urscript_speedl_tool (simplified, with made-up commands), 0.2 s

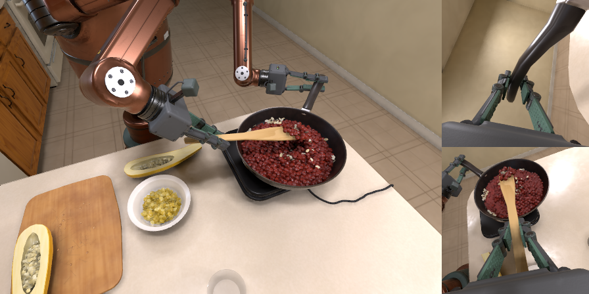R -10 414 387, 65 73 20, 30 0 -95, 18. L 341 477 708, 98 -1 -21, 1 100 2, 25. Camera 1548, -1 75 66, 100 1 0

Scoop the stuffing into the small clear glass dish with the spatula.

right: speedl(in_tool([-0.004, 0.002, -0.002, 0.01, 0.05, 0.01]), a=5)
right: rq_move(254)
left: speedl(in_tool([0.000, 0.000, 0.000, 0.00, 0.00, 0.00]), a=5)
left: rq_move(254)
